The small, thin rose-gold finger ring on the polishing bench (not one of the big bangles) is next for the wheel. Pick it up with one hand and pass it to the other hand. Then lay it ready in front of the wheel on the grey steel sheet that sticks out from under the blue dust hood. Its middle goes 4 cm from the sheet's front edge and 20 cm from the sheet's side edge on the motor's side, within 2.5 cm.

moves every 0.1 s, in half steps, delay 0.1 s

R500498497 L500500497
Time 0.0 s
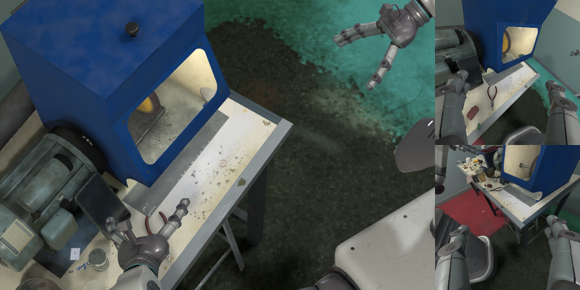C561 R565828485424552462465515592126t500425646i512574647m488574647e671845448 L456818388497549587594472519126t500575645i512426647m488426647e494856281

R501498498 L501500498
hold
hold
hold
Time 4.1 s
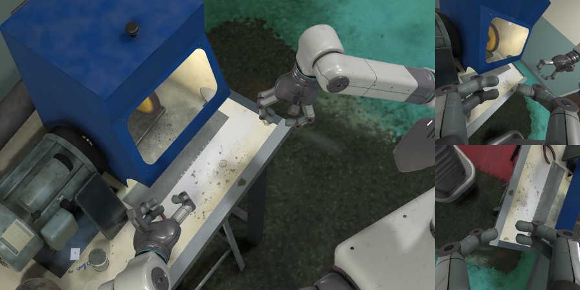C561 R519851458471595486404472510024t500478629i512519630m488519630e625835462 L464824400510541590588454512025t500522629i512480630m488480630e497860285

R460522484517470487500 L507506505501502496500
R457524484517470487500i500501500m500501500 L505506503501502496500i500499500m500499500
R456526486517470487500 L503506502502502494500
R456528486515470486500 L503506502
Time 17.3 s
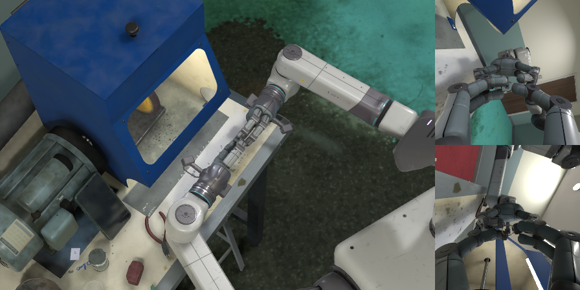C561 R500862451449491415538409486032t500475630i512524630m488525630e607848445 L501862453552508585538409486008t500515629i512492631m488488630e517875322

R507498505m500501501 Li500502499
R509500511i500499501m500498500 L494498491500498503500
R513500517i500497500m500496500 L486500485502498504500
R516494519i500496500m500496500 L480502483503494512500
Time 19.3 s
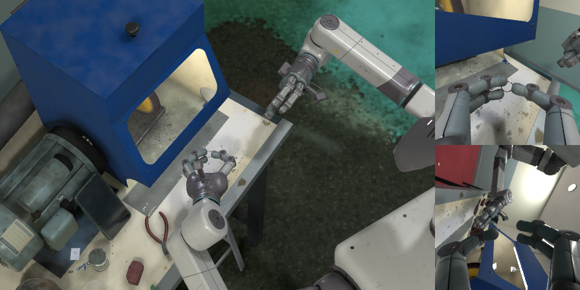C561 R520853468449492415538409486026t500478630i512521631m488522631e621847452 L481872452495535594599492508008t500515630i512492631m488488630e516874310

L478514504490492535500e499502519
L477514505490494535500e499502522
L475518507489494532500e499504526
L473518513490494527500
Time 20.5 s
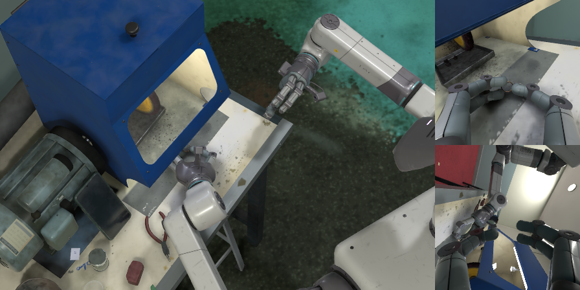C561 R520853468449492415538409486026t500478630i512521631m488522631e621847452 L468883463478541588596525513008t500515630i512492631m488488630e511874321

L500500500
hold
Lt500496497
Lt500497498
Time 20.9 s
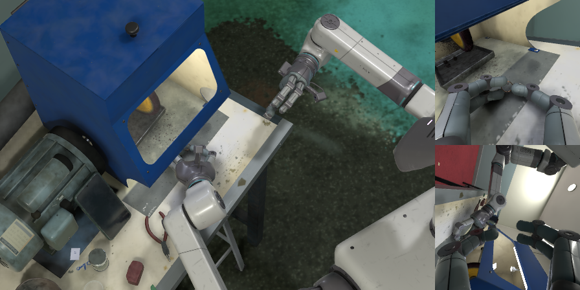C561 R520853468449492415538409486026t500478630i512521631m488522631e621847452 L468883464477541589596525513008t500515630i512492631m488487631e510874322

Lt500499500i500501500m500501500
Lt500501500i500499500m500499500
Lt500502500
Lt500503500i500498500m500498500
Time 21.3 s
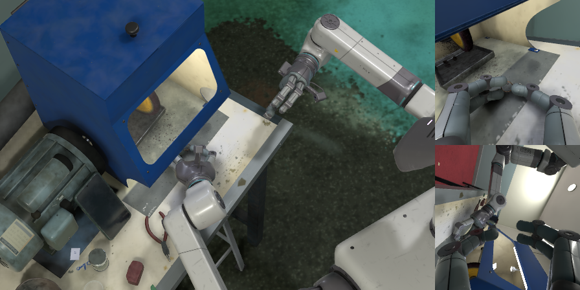C561 R520853468449492415538409486026t500478630i512521631m488522631e621847452 L468883464477541589596525513009t500515629i512491631m488487631e510874322

Lt500504501i500497500m500497500
Lt500507501i500492500m500494500
Lt500511502i500489500m500493500
Lt500510502m500495500
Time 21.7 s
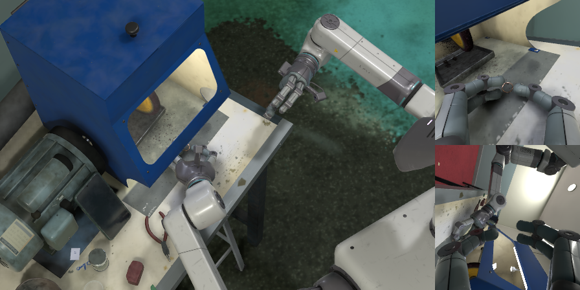C561 R520853468449492415538409486026t500478630i512521631m488522631e621847452 L468883464477541589596525513021t500521630i512484631m488481631e510874322

Lt500508501
hold
Lt500504500
L501502496t500503500
L502500494t500502500
L503496490
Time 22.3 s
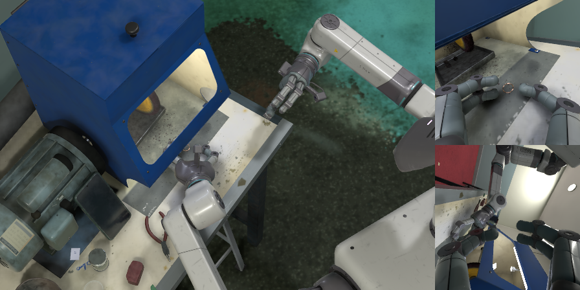C561 R520853468449492415538409486026t500478630i512521631m488522631e621847452 L468883464477541589596525513030t500526629i512479631m488479631e510874321

L505490479t500501500
L506482467e514502488
L510472455t500497500
L512464445t500496500
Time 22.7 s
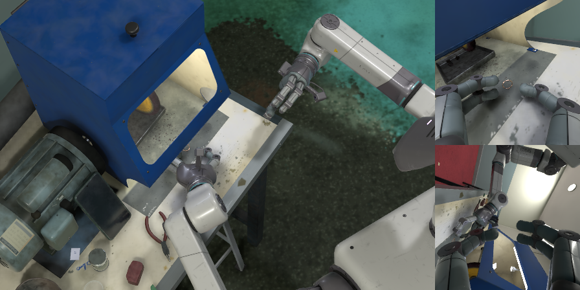C561 R520853468449492415538409486026t500478630i512521631m488522631e621847452 L470881459477541588596525513031t500527629i512479631m488479631e513874316

L514458436t500496500
L515456434
L513456438e516494464
L510462448
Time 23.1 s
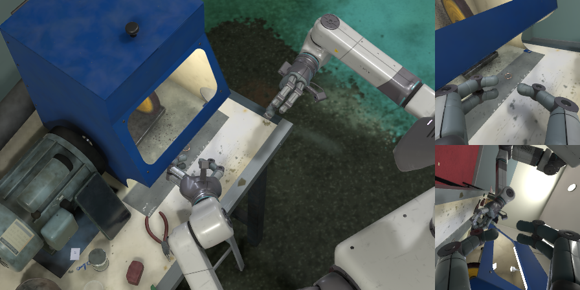C561 R520853468449492415538409486026t500478630i512521631m488522631e621847452 L473872446477541589596525513027t500523629i512479631m488479631e516873305

L508474461
L505488476
L502496487
hold
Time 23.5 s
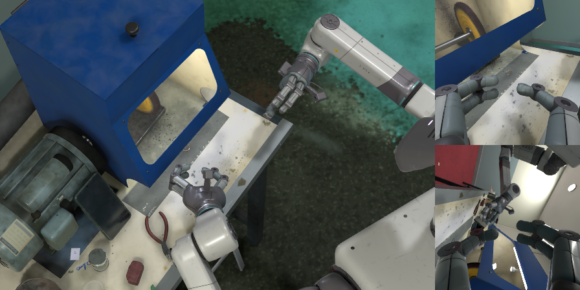C561 R520853468449492415538409486026t500478630i512521631m488522631e621847452 L475867439477541588596525513026t500523629i512479631m488479631e518872300

L500498497
hold
hold
hold
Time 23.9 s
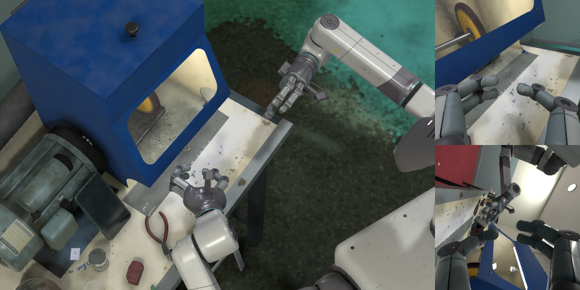C561 R520853468449492415538409486026t500478630i512521631m488522631e621847452 L475867439477541589596525513026t500523629i512479631m488479631e518872300

hold
hold
hold
hold
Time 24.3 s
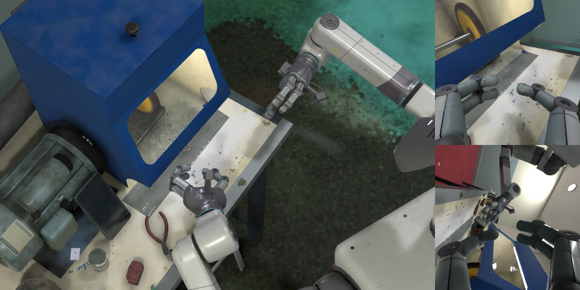C561 R520853468449492415538409486026t500478630i512521631m488522631e621847452 L475867439477541589596525513026t500523629i512479631m488479631e518872300

done
